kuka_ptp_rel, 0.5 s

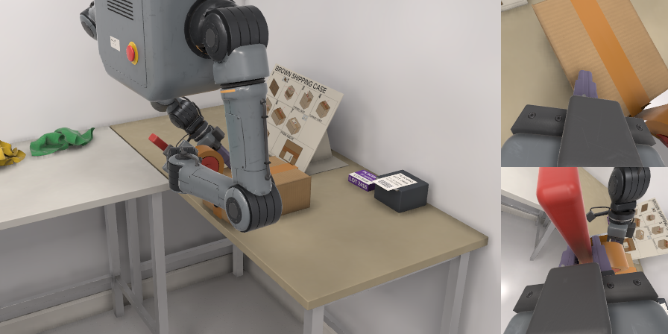R joints -1 18 -92 107 26 -20 -50, 138 210 211, 38 85 -36, 71 -2 71, 26. L joints 14 72 -77 112 8 -13 51, 348 273 122, 54 -41 -73, -60 -80 0, 0. Torso joints 667. Base. Camera -653 -1362 972, 50 76 -41, 84 -54 1

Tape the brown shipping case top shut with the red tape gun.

R: PTP_REL {A1 1.46, A2 0.79, A3 2.73, A4 3.06, A5 -5.00, A6 -5.00, A7 6.81}
R: GRIP(0.0)
